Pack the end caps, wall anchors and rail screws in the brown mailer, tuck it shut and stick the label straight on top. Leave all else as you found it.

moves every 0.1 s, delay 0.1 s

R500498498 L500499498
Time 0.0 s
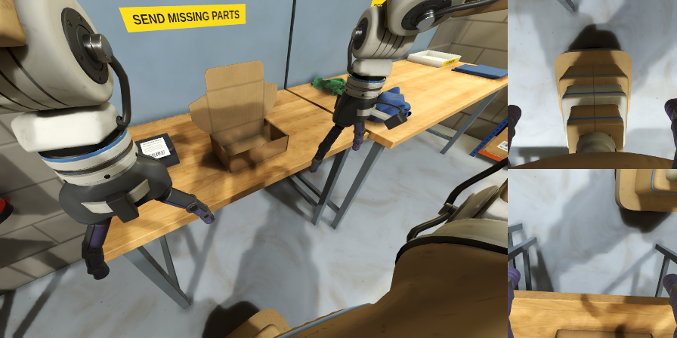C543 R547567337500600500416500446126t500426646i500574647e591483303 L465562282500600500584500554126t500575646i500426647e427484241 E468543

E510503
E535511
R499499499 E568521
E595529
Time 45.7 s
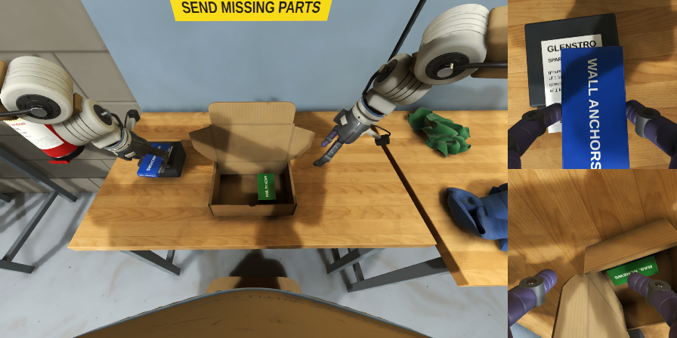C553 R548593342466594510465498406064t500459646i500540647e603508292 L427606341501591542600502494052t500536646i500467646e384518288 E500553

R513486524503471505500 L544500469500498500500
R510489518502477505500 L545499472499498500500
R507492512502485503500e486506509 L549498476499498500500
R503496504501493501500 L550498481500498499500
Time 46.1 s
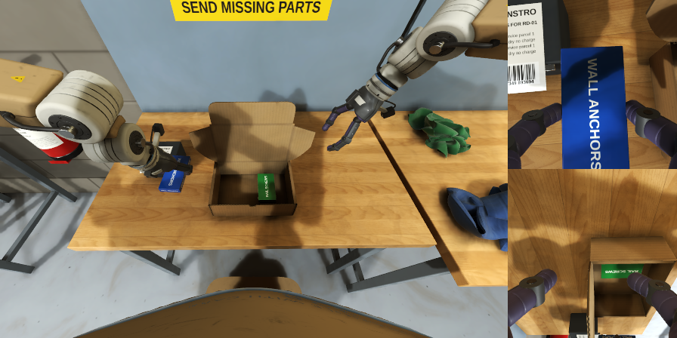C553 R552588351458591500499500400064t500459646i500540647e598509295 L447606329499591542600502497052t500536646i500467646e402515298 E500553

L551498487500498499500e556495515
L552499492e561487508
L552499498500499499500e558490503
L551500501500499499500
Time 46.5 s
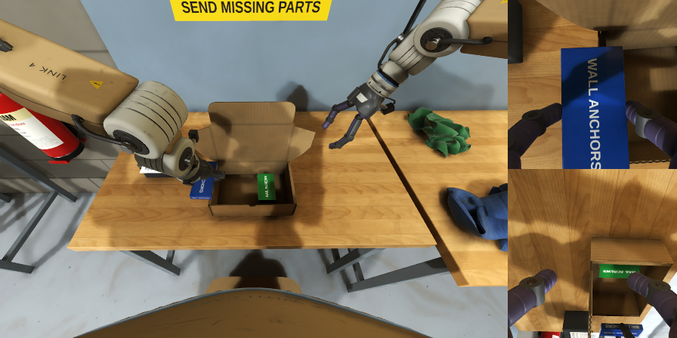C553 R552588351458591499501500400064t500459646i500540647e596509296 L469606326499591542600502499052t500536646i500467646e427511302 E500553

L547500503500499498500
L538500503501499499500
L525500501501499499500
L511499499
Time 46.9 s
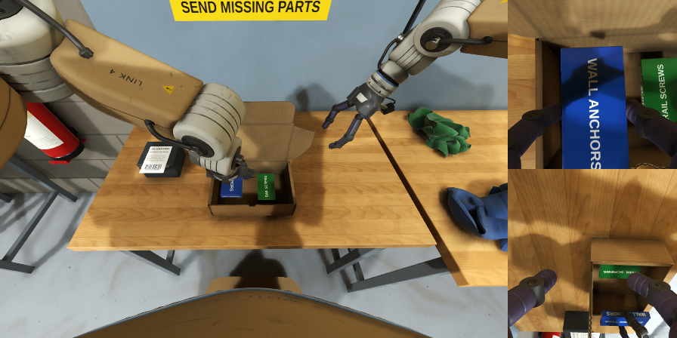C553 R552588351458591499501500400064t500459646i500540647e596509296 L485607327499591542600501501052t500536646i500467646e442514301 E500553

hold
hold
hold
hold
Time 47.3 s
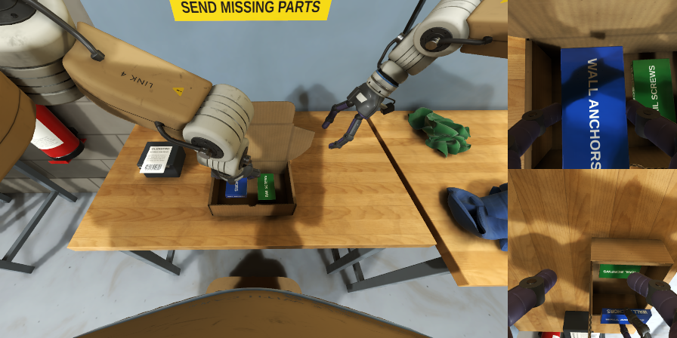C553 R552588351458591499501500400064t500459646i500540647e596509296 L486607327499591542600500501052t500536646i500467646e443514301 E500553

L498499499
R498498498 L497499499
R497498498 L496499499
hold
hold
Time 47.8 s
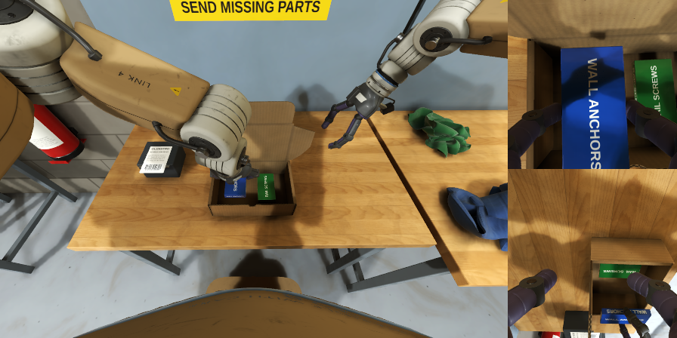C553 R551588351458591499501500400064t500459646i500540647e596509296 L485607328500591542600500501052t500536646i500467646e442514302 E500553

hold
L501512502
L503525505
L502534507
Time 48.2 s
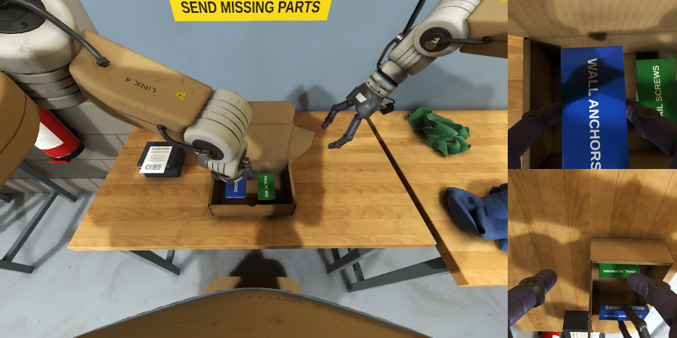C553 R551588351458591499501500400064t500459646i500540647e596509296 L486612329499591542600500501052t500536646i500467646e443518302 E500553

L500538507
L499534504
L498525502
L499518500
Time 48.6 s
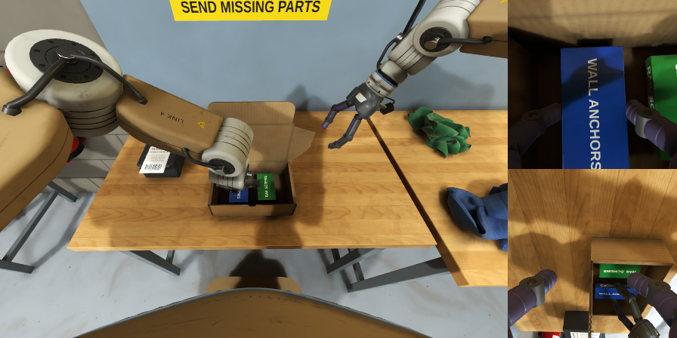C553 R551588351458591499501500400064t500459646i500540647e596509296 L486626331499591542600500501052t500536646i500467646e445529303 E500553

L499514499
L499507499
L499502499
hold
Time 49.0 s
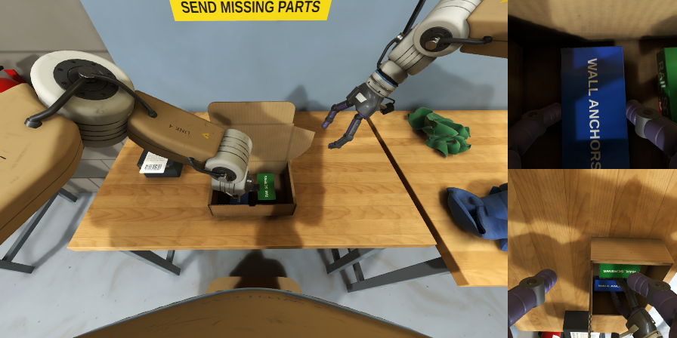C553 R551588351458591499501500400064t500459646i500540647e596509296 L486631332499591542600500501052t500536646i500467646e446532303 E500553

hold
Rt500506500i500494500 Lt500492499i500512498
Rt500501500i500498500 Lt500497500i500504500
Rt500505500i500492499 Lt500501500i500499500
Rt500505500i500495500 Lt500503500i500497500
Ri500495500 Lt500505500i500495500
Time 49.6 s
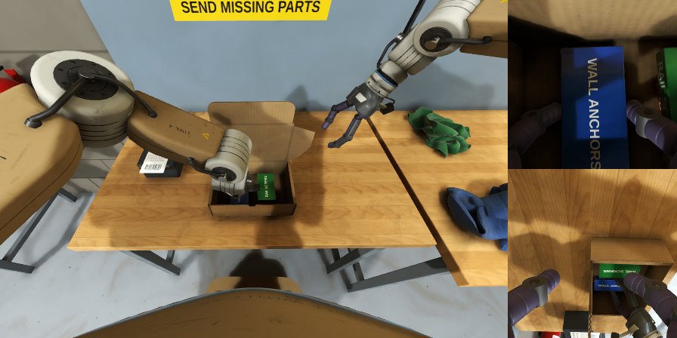C553 R551588351458591499501500400054t500464646i500535646e596509296 L486631332500591542600500501056t500538646i500466647e446532303 E500553

Rt500505500i500496500 Lt500506500i500492500
Rt500504500i500496500 Lt500503500i500494500
Rt500502500i500496500
Rt500506499i500490498 Lt500499500i500499500
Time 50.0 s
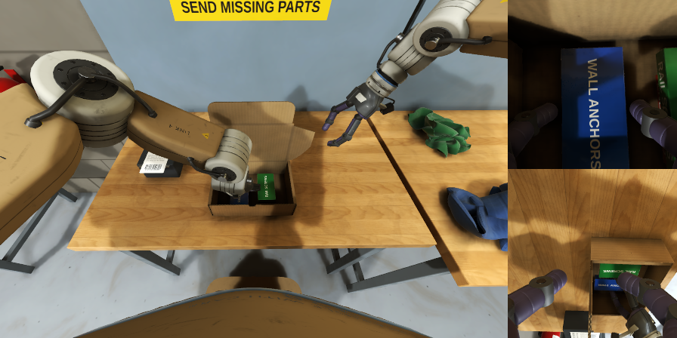C553 R551588351458591499501500400043t500470646i500530646e596509296 L486631332500591542600500501068t500543646i500459647e446532303 E500553

Rt500502500i500497500
Rt500506499i500493499
Rt500499501i500504501
hold
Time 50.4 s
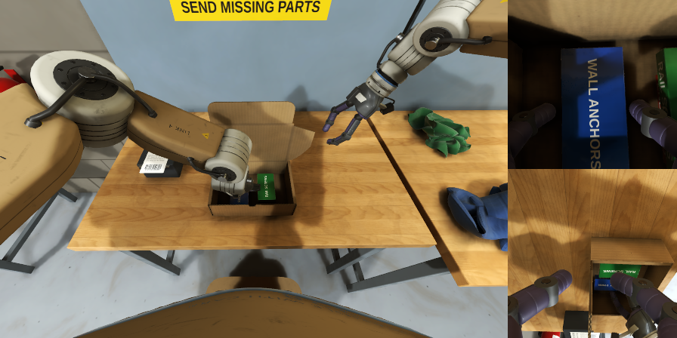C553 R551588351458591499501500400032t500474645i500523646e596509296 L486631332500591542600500501067t500542646i500458647e446532303 E500553

Rt500497501
L499497499
R498498498501500500500 L499486498
L500472498
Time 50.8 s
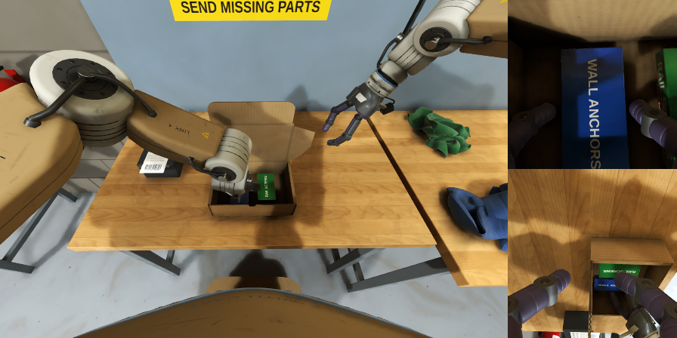C553 R551588351458591500501500400039t500472646i500528646e597509295 L486628332500591542600500501067t500542646i500458647e445530303 E500553

R498498498 L501459496
L501451495500498499500
L491451497498492494500
L479455499495485488500
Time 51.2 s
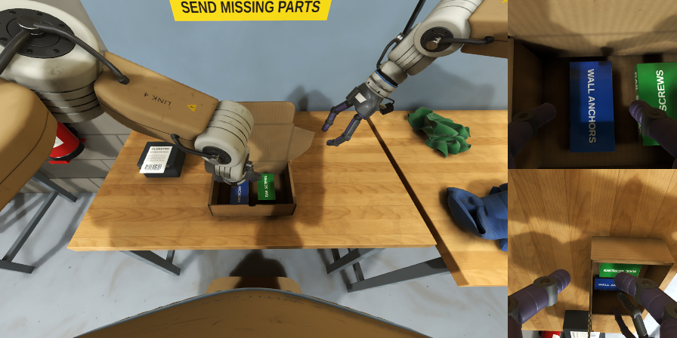C553 R551588351458591500501500400040t500472646i500528646e596509296 L486610330501591542600496506067t500542646i500458647e440518303 E500553

L469460502492479483500e442477498
L464464504491476482500
L462465503490474481500
L463465502489474482500
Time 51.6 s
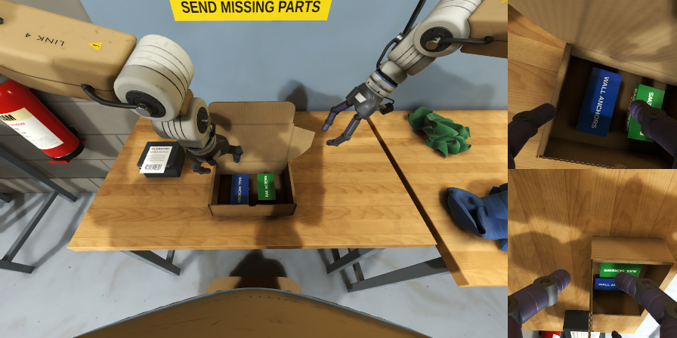C553 R551588351458591500501500400040t500472646i500528646e597509295 L473594331513594533588474539067t500542646i500458647e415510300 E500553

L463465503487474483500
L463466504486475484500
L464471508486475485500
L467477514485475486500
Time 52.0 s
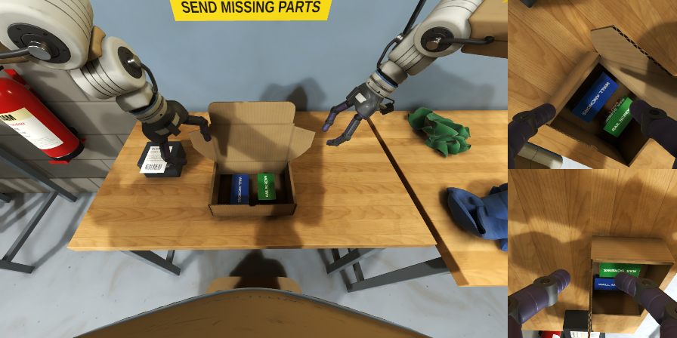C553 R551588351458591500501500400040t500472646i500528646e597509296 L458581334525594522560467573067t500542646i500458647e394508292 E500553

L471488521484475488500
L475498526483475489500
R500499499500500501500 L479510527482475490500
L483519525482476491500
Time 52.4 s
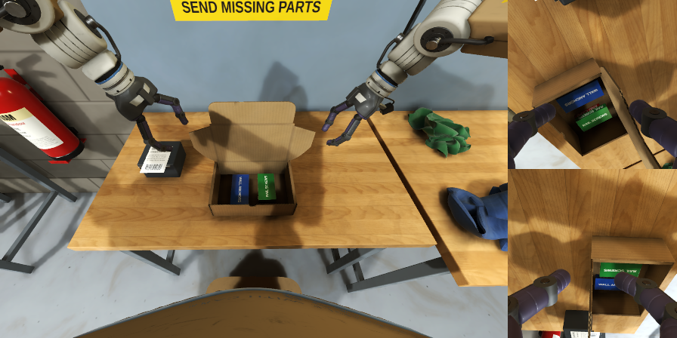C553 R551588351458591500501500400040t500472646i500528646e597509296 L447580344536593509523482596067t500542646i500458647e391512292 E500553

L487522518484480493500
L491519511488484495500
L495511505493490497500
hold
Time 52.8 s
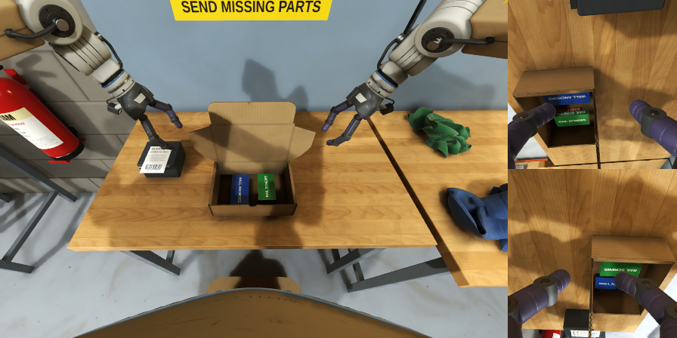C553 R551588351457590500501500400040t500472646i500528646e598509295 L443588350543590501499500600067t500542646i500458647e396518296 E500553

hold
hold
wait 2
L501499498
hold
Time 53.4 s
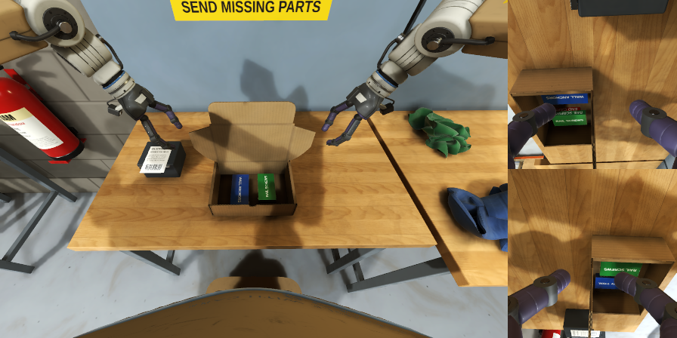C553 R551588351457590500501500400040t500472646i500528646e598509295 L443588350543590501499499600067t500542646i500458647e396518296 E500553

hold
hold
R490503498t500505500i500490500 L511503498t500488500i500512500
R479507498500500499500 L523507497499500501500
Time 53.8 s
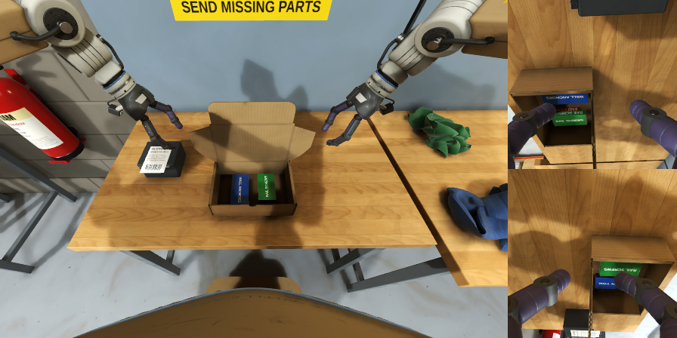C553 R550588351457590500501500400037t500473646i500526647e597510296 L445588350543590501499499600063t500539646i500460647e397519297 E500553

R473508498t500506500i500495500 L528508497t500488500i500512500
R474505498t500506500i500497500 L527506498t500488500i500513500
R476504497t500502499i500497499 L525504498t500488500i500513500
R480503498500500500500t500505498i500491497 L521503498t500497499i500505499
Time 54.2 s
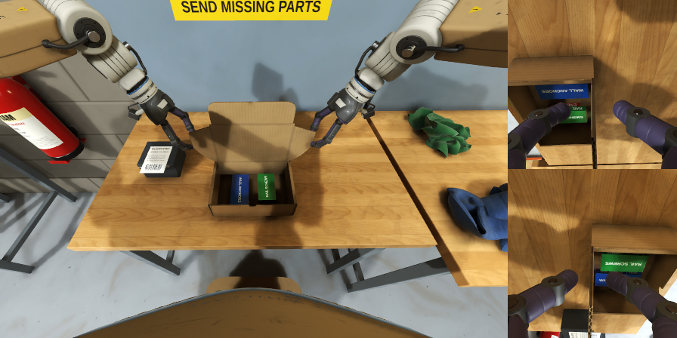C553 R539592350458591500501500400023t500480646i500519646e591512298 L456592349542591500499500600029t500523646i500477647e403521299 E500553

R487501498t500502499i500497499 L513501498t500493498i500510497
Rt500506499i500494499 Lt500498500i500503499
Rt500508498i500491497 Lt500494499i500508498
Rt500499501i500501501 Lt500500501i500499501
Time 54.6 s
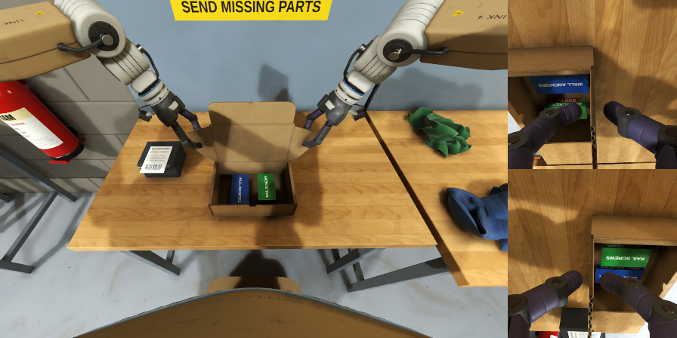C553 R535592350458591500501500400009t500486644i500511644e589512299 L459592349542591500499500600018t500518645i500484645e405521300 E500553

Rt500495502i500507502 Lt500498500i500503500
Lt500502501i500497502
R501499499t500498501 Li500498501
Ri500502501
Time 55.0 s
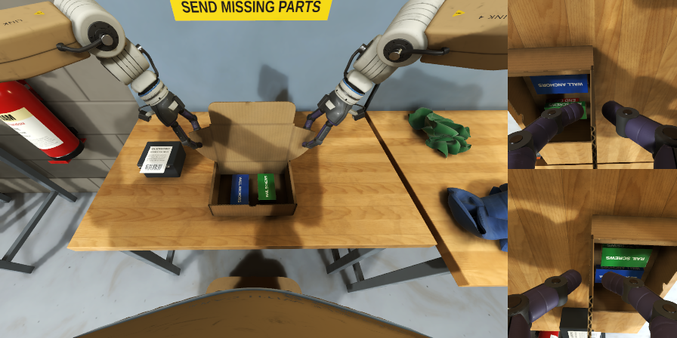C553 R536592350458591500501500400019t500481646i500517646e589512299 L459592349542591500499500600018t500518646i500483646e405521300 E500553

hold
hold
R500498498498505500500t500506500i500495500 L500499499498495500500t500495500i500505500
R500498499496510501500 L500499499496490499500
R500498499494512501500t500506500i500495500 L500498499494488499500t500495500i500505500
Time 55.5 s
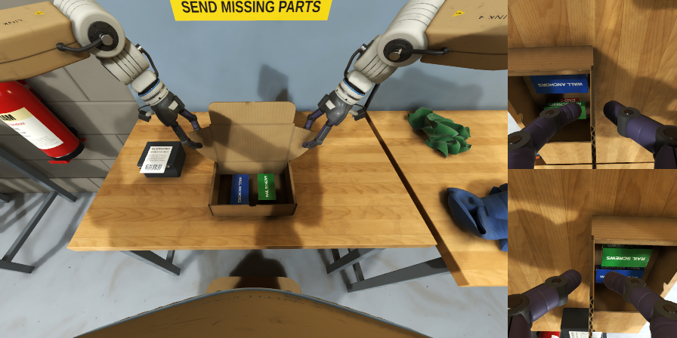C553 R536592351458591500496498400015t500485646i500516647e590513299 L459592350542591500494502600015t500516646i500484647e405522300 E500553

R500498498493514500500t500506500i500495500 L500498498494487500500t500495500i500505500
R499499498493514500500t500505500i500495500 L500499498494486500500t500495500i500505500
R500499498494515500500t500506500i500495500 L500499497494485500500t500495500i500505500
R500499496495517500500t500501500i500495500 L500499495494482500500t500495500i500505500
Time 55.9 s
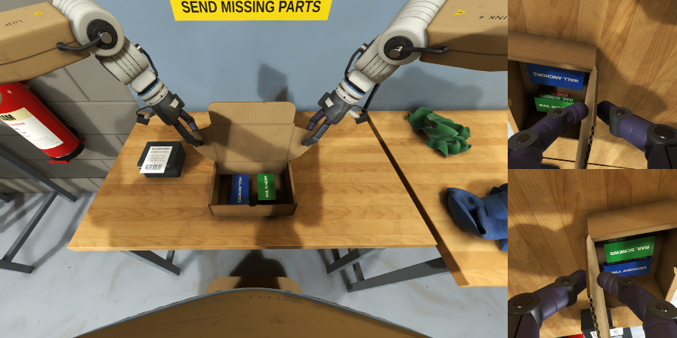C553 R536592351457590499477488403003t500491646i500510647e590514300 L459592350543590501474511596003t500510646i500490647e404523300 E500553

R500499493496520500500t500502499i500498499 L501499493496480500500t500499499i500502499
R499499491498520500500t500505497i500493496 L501499492498480500500t500496498i500507497
R499499491499520500500t500509496i500489495 L502499491499480499500t500493496i500511494e483505494
R498498491500521500500t500510495i500487494 L503499490500479499500t500491496i500513494
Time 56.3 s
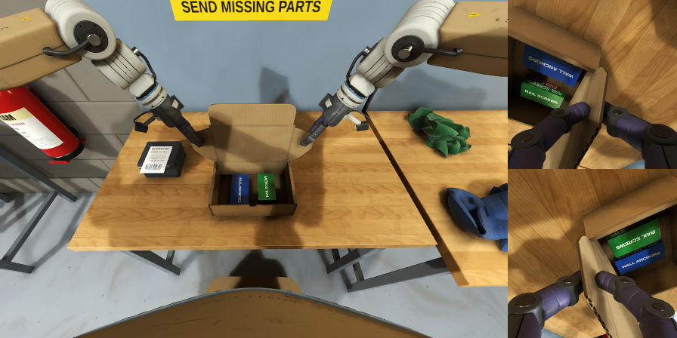C553 R536592349458591507450484415001t500492646i500509647e597516298 L459592348541591508448516584002t500509646i500491647e397526298 E500553

R497498490500522500500 L503498490500478500500
R495498489500524501500 L504498490500476500500
R494498490500525501500e502500499 L506499490500475500500i500511495
R493498491500526500500e496496501 L508498490500474499500
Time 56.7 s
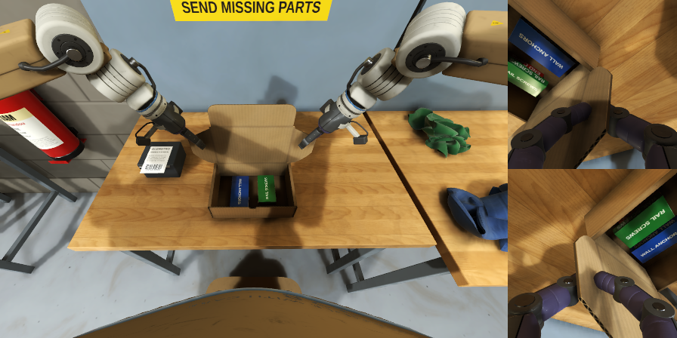C553 R535592345463591521425484436000t500491646i500508646e602517296 L460592345536591522423515562001t500510646i500492646e393528296 E500553

R491498491500527500500 L509498491500473499500e510497504
R490498491500527500500 L510499492500473499500e515486506
R490499492500527501500 L511499492499473500500e522479508
R489499493500528501500 L512499493499472500500e527478509
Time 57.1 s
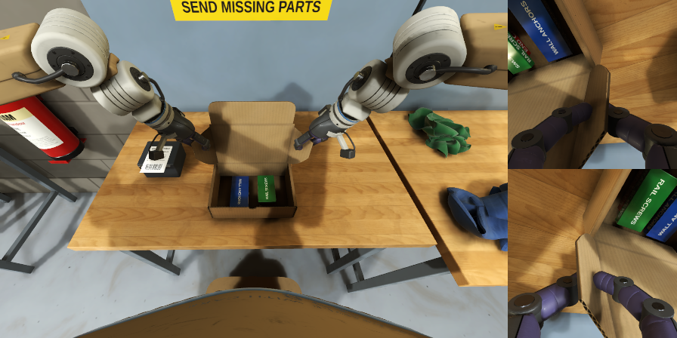C553 R532592343474591533406484470000t500492646i500508646e597515298 L463592342526590534405516528000t500509646i500493646e398523298 E500553

R489499494500528500500 L512499494500472500500e533477509
R489499495500526500500 L511499495500474500500e536476507
R488499496500525500500e462491507 L510499496500475500500e539475504
R489499497500525500500e459485503 L510499498500475500500e541478502
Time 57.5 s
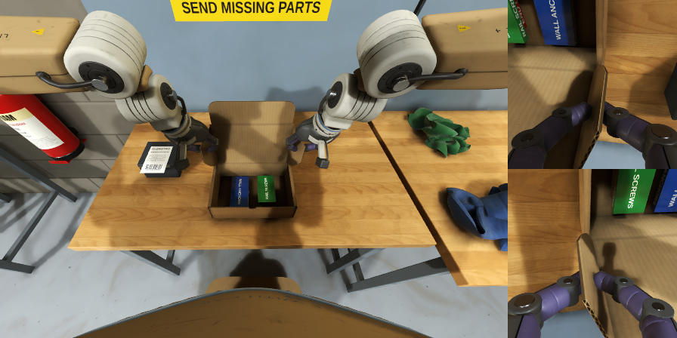C553 R528592341488590541402483508000t500492646i500508646e584512301 L467592340511591541402516490000t500509646i500493646e412513301 E500553

R490499498500524500500e458482500 L509499498500476500500e542480500
R491499499500522499500e461483497 L509499499499478501500e540483498
R492499499500520499500e464489497 L508499500499480501500e538486496
R493499499500518500500e469493496 L507499500500482500500e532492497
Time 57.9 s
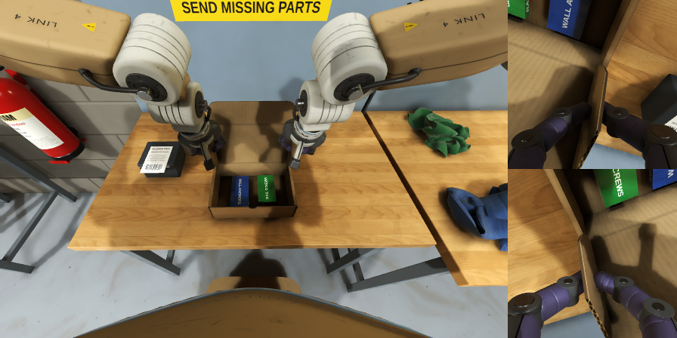C553 R525592341503591542410484540000t500492646i500508646e567505300 L470592340496591542411516458000t500509646i500493646e429505300 E500553

R494499500500515500500e475494496 L506499501501485500500e525496497
R496498500500509500500e484497497 L504499500501491500500e516498498
hold
hold
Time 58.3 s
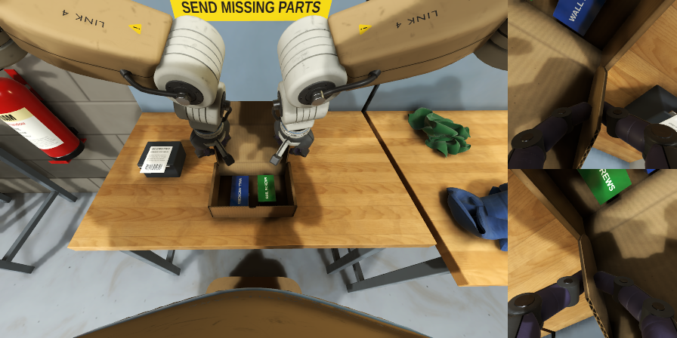C553 R523592341510591541419484556000t500492646i500508646e560503299 L472592340489591541420516443000t500509646i500493646e435503299 E500553

hold
R502499499500490498500t500505498i500495498 L498499499499509502500t500495498i500505498
R504499499500480496500t500501500i500499500 L496499499499520504500t500501500i500501500
R505499499499473495500t500498500i500502500 L494499499499527505500t500502500i500498500
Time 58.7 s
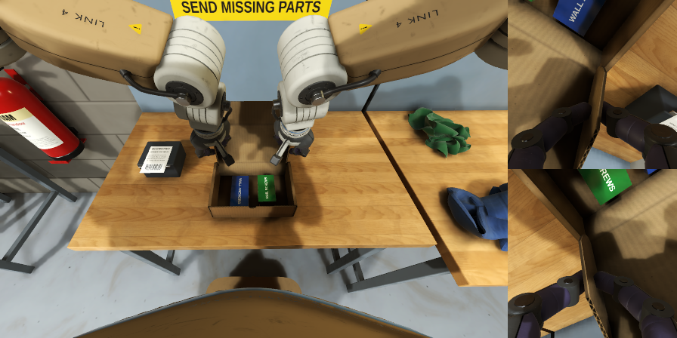C553 R523592341508591542413486548000t500492646i500508646e563503299 L472592340491591541414514450000t500509646i500492646e432503299 E500553

R506499499499469494500t500496500i500504500 L493499499499531506500t500504500i500496500
R508499499500467494500t500489500i500511500e524495498 L493499500500533506500t500510500i500489500
R508499499501467494500t500479499i500518500 L492499500500533505500t500520499i500481500
R509499500501467495500t500479498 L491499500501533504500t500520499e470499496
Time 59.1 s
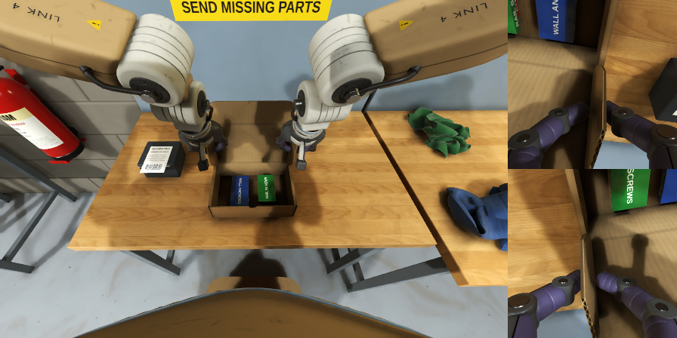C553 R526592341497590543400494504016t500483646i500515646e574501298 L469592340502591542400506493016t500518646i500486646e421502298 E500553

R510498501500467497500t500487499i500510500 L490498500501533504500t500512499
R513493499500467498500t500499500 L488493498501533503500t500501500
R516486496501468498500t500504501 L484486496500532502500t500496501i500498501
R520473488501474499500 L479472489500526501500
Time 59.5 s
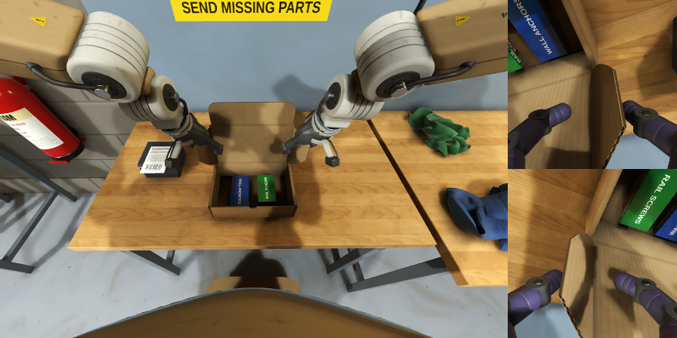C553 R530591341481591538410499457043t500468645i500527646e590500294 L465591340518591538409501540043t500532645i500473646e406501294 E500553

R523461483500479500500e539483472 L477461483500521499500
R519459487500480503500t500501500e536487472 L482459486501520496500t500499500
R511465496500479507500e530498480 L489465496501521493500
R503472509501475511500 L497472509502525490500
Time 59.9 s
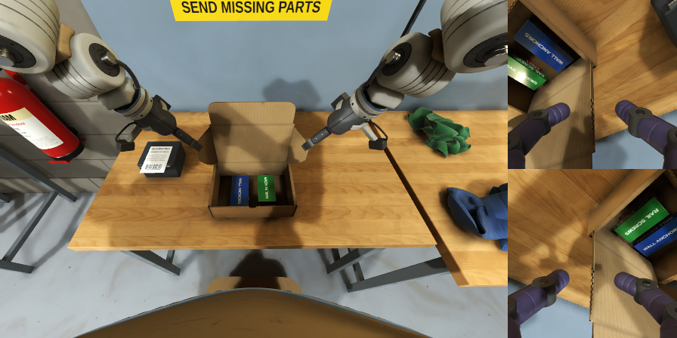C553 R538576336467589531428498431040t500471646i500528646e606495284 L457576336532589532426503568041t500529646i500472647e389497283 E500553

R496479518503472514500 L504479517503528487500
R493482520505471515500 L506482520505529484500e493516504
R493482519507472517500 L507482520507528483500
R493481518509473518500 L507481518509527482500
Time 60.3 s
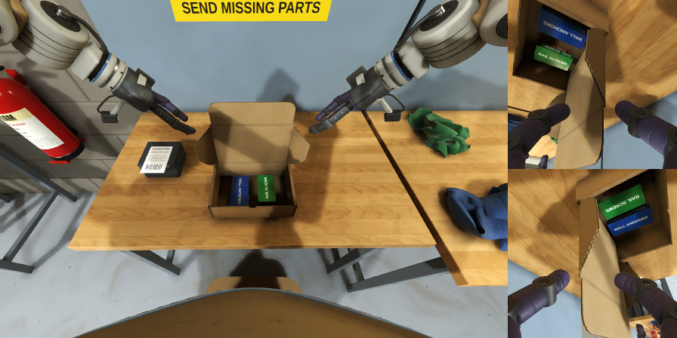C553 R535567343440579516463491408040t500471646i500528646e610503285 L459567342560578517461510591041t500529646i500472647e385503283 E500553

R493483517510475518500 L507483517510525482500
R493485515509479516500 L506485515509521484500
R495489511507485513500 L504489511507514488500
R497493504 L503493504504507493500
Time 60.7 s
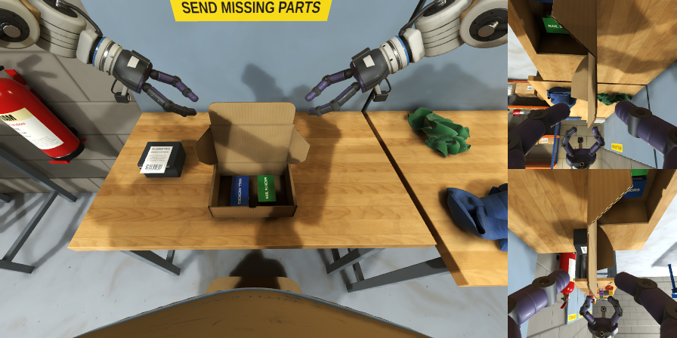C553 R532560350421561501497498400040t500471646i500528646e607510290 L462560349579561502495503600041t500529646i500472647e388510288 E500553

R499497499501498503500
hold
hold
R489507499t500505500i500495500 L511508499t500494500i500506500
